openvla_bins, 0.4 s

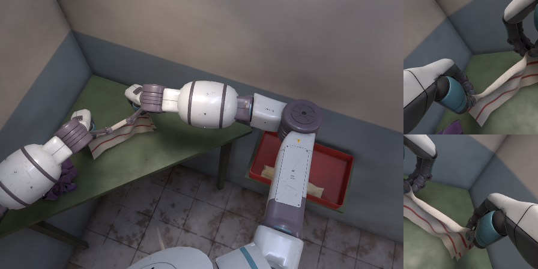R -231 -91 1306, 0 42 91, -59 -73 34, 0, tips 23 52 151, 30 70 154, 6 69 153. L -399 -2 1265, 0 43 90, 38 83 -40, 0, tips 22 -52 151, 29 -70 154, 6 -68 153. Base. Camera 1286, 0 -43 -90

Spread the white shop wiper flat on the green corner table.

127 125 121 128 128 131 0 128 128 128 128 128 128 128 128 128 127 123 121 128 129 130 0 128 128 128 128 128 128 128 128 128 128 128 128
